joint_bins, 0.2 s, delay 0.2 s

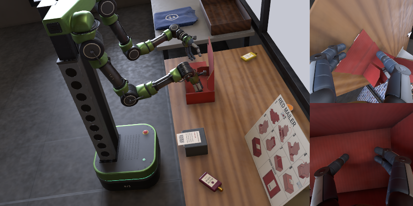R joints -14 11 97 31 -79 99, 600 -58 22, 39 -6 -92, -3 -100 5, 60, tips 0 -39 145, 12 38 146, -12 39 146. L joints 27 9 92 77 -80 103, 594 271 52, 40 -48 -78, 50 -59 63, 73, tips 0 46 146, 12 -44 147, -12 -45 147. Torso joints 558. Base. Camera 518 -1466 1235, -11 74 -67, 99 2 -15

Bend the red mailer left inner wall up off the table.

128 128 128 128 128 128 149 128 128 128 128 128 128 128 128 128 125 126 130 127 130 129 146 128 128 128 128 128 128 128 128 128 128 128 128 128
